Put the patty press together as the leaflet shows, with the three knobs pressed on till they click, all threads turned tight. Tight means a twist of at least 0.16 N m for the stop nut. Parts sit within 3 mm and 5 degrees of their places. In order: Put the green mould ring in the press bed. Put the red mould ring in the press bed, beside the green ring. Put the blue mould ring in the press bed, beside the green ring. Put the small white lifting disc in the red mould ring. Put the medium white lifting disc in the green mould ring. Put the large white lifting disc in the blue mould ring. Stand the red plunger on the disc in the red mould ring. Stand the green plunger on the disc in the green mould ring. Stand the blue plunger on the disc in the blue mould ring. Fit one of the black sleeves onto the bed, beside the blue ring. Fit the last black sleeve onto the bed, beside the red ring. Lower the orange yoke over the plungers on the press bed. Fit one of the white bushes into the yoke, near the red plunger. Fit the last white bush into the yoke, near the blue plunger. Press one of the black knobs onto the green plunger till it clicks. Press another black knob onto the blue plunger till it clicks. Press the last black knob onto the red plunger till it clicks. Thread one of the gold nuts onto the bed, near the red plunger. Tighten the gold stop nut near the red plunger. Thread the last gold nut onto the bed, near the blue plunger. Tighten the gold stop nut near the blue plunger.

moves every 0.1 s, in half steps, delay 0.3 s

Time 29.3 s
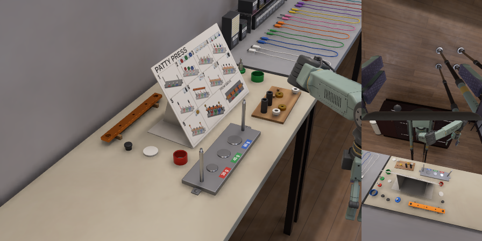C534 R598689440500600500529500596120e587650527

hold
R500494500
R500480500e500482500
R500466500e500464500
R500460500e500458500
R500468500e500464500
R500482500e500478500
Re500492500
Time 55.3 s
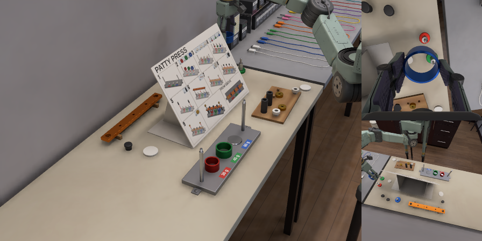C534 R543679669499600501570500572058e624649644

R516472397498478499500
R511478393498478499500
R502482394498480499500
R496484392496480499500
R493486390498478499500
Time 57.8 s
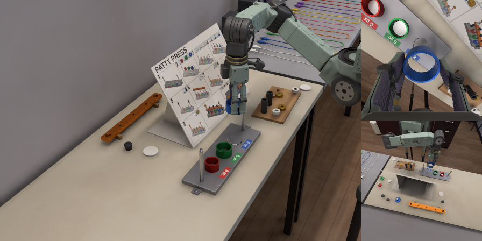C534 R537684540500600501484499599058e579641618

R502552501500496500500
R500524500
R500508500
hold
hold
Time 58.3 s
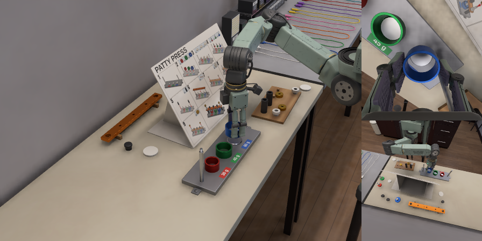C534 R537704541500600500477500597058e577651621

hold
R502516501
R504532500
R504534501
R502524501
R500512500
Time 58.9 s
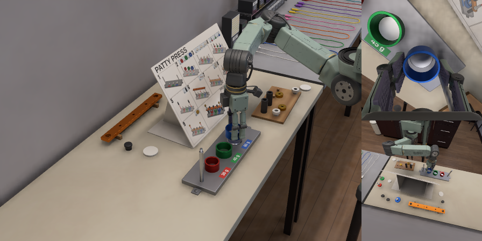C534 R538707541500600500477500597058e577652622

R500504500
hold
hold
R500502500500500500510
R500502500500500500508
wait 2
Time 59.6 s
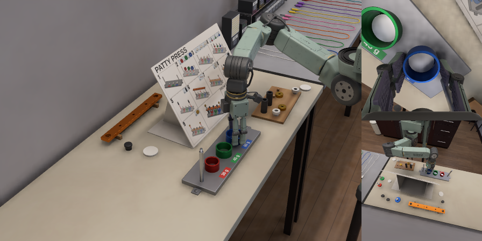C534 R538711541500600500477500597058e576655622

hold
hold
R500486500
R500466500
R492454521500504500479
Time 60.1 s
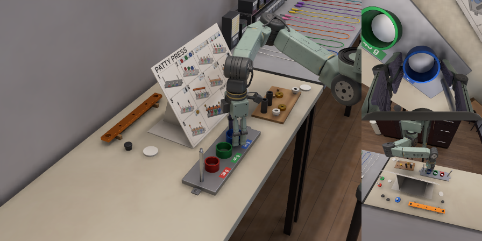C534 R538711541500600500477500597066e576655622

R479456556498514499500
R473466588500524500500
R477478605500528500500
R492486610500526500500
R508490612500522500500
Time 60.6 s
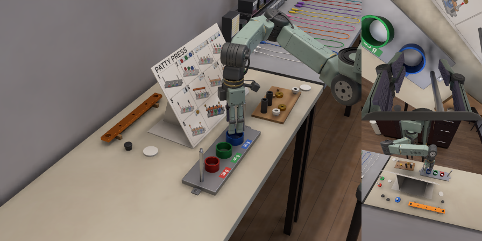C534 R536703546500600500481500598060e580652625

R525492608502520501500
R537492604502518501500
R544492603500516500500
R549492600501514498500e597508533
R554494600501514498500e597508526
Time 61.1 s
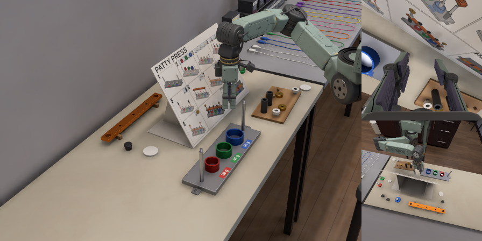C534 R537699578499600500505500600045e599654638

R555494596503514499500e603492516
R555494596502514501500e609478505
R557494597502514501500e600492502
R556496601502514501500e594508501
R552498599502514501500
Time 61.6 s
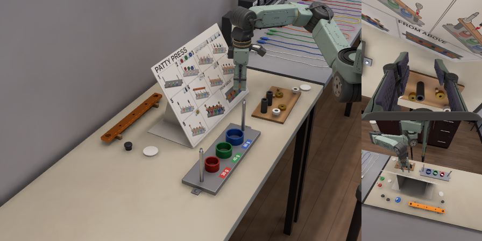C534 R551697604499600500519500598045e626656646

R542502604503518503500
R528508607504520506500
R500520601505522504500
R463530591503524503500
R430536565503522503500
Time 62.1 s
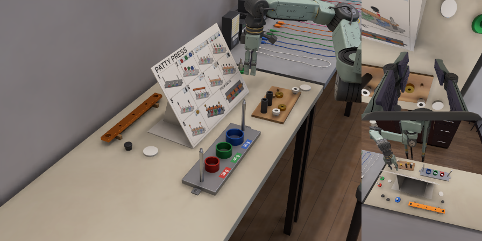C534 R564696631497600501533500594045e650658646

R413540544501522503500
R417538520501518503500
R442534506501510503500
R466524500501504503500
R485510499502502501500
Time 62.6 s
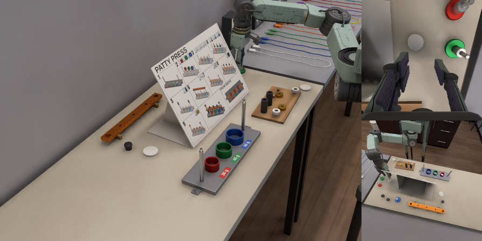C534 R551705650495600503551500586045e644662648

hold
hold
hold
hold
R501518498
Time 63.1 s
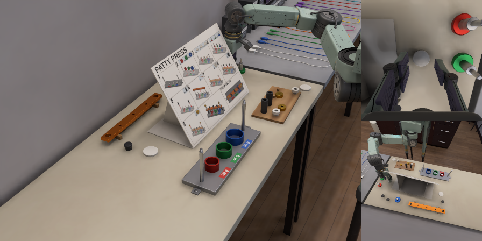C534 R544709651494600504554500584045e637664649

R501534498
R501538498
R500528500
R500514500
hold
hold
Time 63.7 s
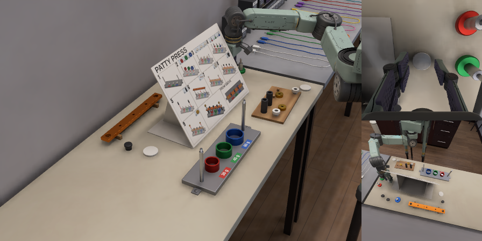C534 R545714650494600504554500584045e638667649

R500500500500500500487
hold
hold
hold
hold
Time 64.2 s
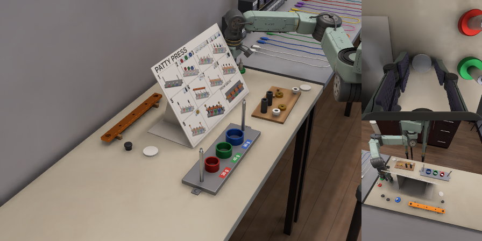C534 R545716650494600504554500584044e638667649

hold
R504480500500500500497
R512460496
R542450486
R571454471
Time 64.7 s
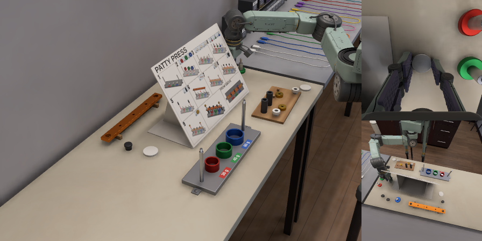C534 R545716650494600504554500584035e638667649

R582456452498500499500
R574458436497500497500
R555462418496500494500
R532470405495498492500
R505478397495498492500
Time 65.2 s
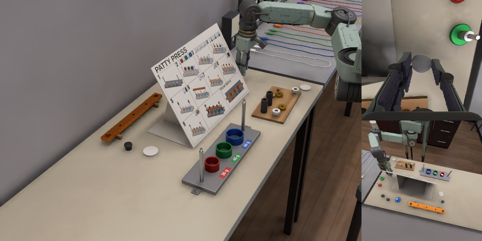C534 R559704642494600504554500584035e649662647

R481488394496500494500
R464494392497500497500e428466498
R455496395e420464495
R453498399e414466491
R451500400498500499500e411468485
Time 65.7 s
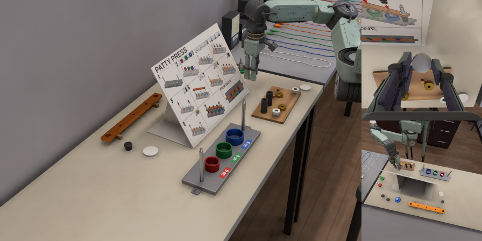C534 R562697617499600501554500584035e648655646

R451500400
R451500398e398494482
R451500400e392508480
R452502400e396502471
R454500401e404492461
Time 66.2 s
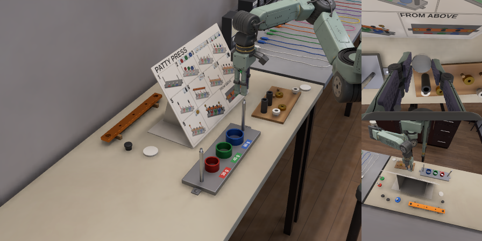C534 R551697593500600501554499584035e625646643

R455500399e399510457
R456500397e397514450
R459502399
R462500398
R462500398
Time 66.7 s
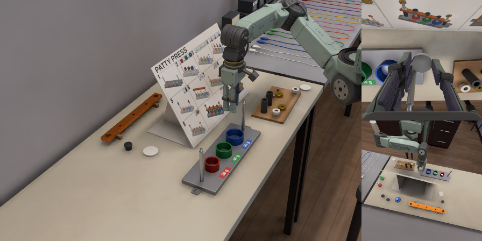C534 R537697563500600500554499584035e597646633

R460500397497498501500e419516426
R461500395e420526423
R463502396499498502500e431514416
R465500397
R467502402499498502500
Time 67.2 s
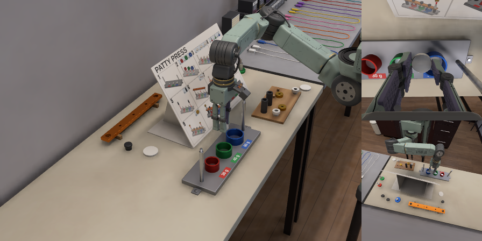C534 R528697538500600500553500584035e573646615

R468506409
R477518438
R488524465
R495518490
hold
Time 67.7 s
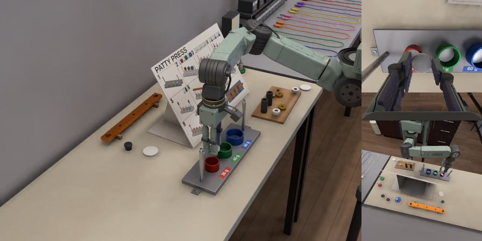C534 R518698509500600500552500585035e558648591

hold
R500500500
R498502499
R500510500503500508500
R500518500506500513500
R502520501505500508500
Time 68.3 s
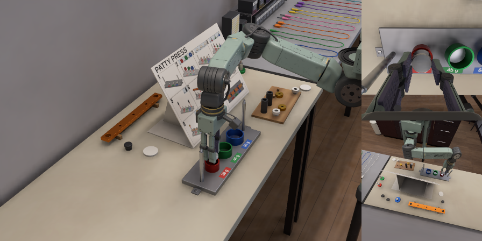C534 R517701507500600500552500585035e556650588

R499516502503500503500
R500510500
hold
hold
hold
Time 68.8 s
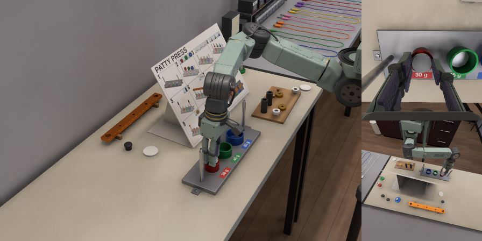C534 R517705507494600503552500585035e556650588

R500500500500500500508
hold
hold
hold
R500490506
R499476519500504500500
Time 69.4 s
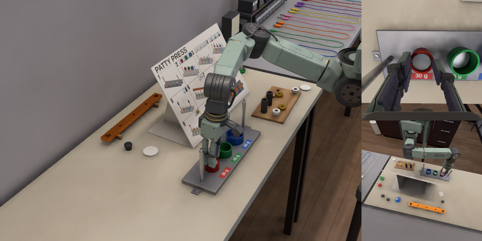C534 R517706507493600503552501585040e556650588

R500468545498508499516
R500472577498512499500
R500482601498516499500
R501490610499518497500
R508494614499520497500
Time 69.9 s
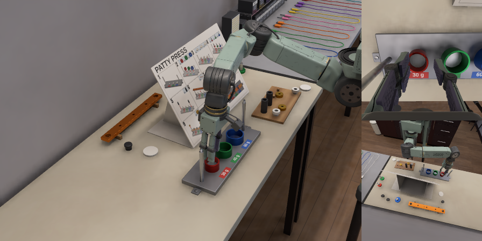C534 R517702509493600503554501584043e558648591

R518496610500520500500
R532496606500522500500
R546496599499522497500
R558498595499524497500
R566498591499526497500
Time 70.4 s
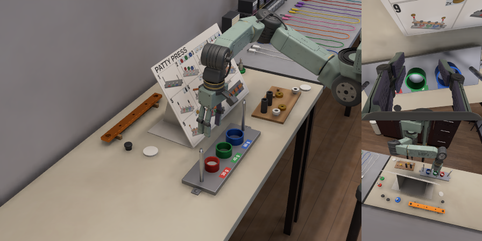C534 R519699540494600502568502573059e572647614

R572496585499526497500
R579496579499526497500
R582496576501526498500
R585496575499526497500
R588496572499526497500
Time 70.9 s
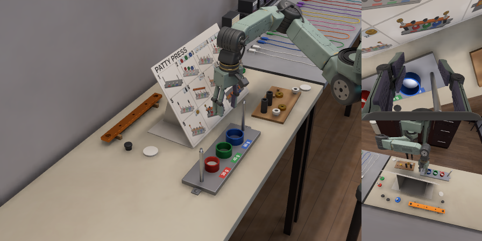C534 R535698565496600502583503556059e595648633

R591498571499528497500
R591498569499528497500e625512520
R591496565499526497500
R591496565499526497500
R593496564499526497500e626526490
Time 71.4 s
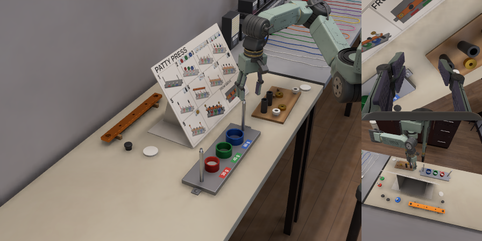C534 R557697585496600501594503534059e625651645

R593496564499524497500e641502468
R595496566499524497500e644496452
R591496565499524497500e637492439
R593496565500524496500e628500433
R593500564500522496500e618496421
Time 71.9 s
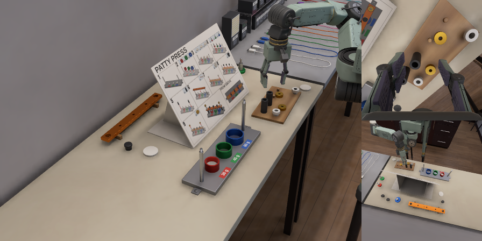C534 R582696602497600501599503511059e662655643

R593508564499520497500e610492409
R584528560501518498500e593498413
R569550550501516498500e567522438
R548560536501512498500
R525556518501508498500
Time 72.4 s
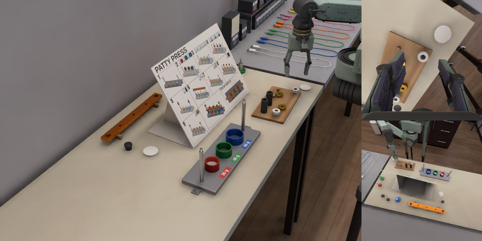C534 R607696619499600500600501490059e696655623

R507538505
hold
hold
hold
R499518497
